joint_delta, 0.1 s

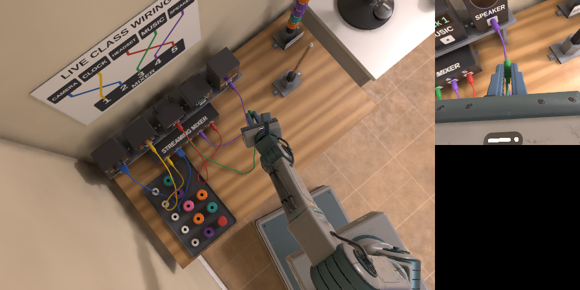R joints -56 37 -46 119 1 -7 -146, 629 120 168, 72 -12 -69, -16 -99 1, 10. Torso joints 486. Camera 456 333 1206, 13 -7 -99, -45 -89 0

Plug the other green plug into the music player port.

R570503604463421444483490
